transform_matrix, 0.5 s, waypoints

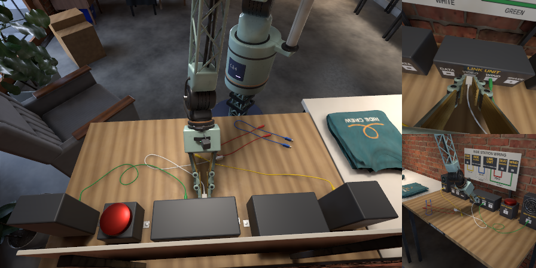R 816 406 76, 43 48 -76, 75 -66 0, 19. Camera 982 574 770, -40 -42 -82, -71 70 -1
matrix: 0.508 0.749 0.427 0.816 0.571 -0.663 0.484 0.406 0.645 -0.002 -0.764 0.076; gripper: 0.019

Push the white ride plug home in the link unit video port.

matrix: 0.508 0.748 0.427 0.826 0.571 -0.663 0.483 0.416 0.645 -0.002 -0.764 0.076; gripper: 0.000
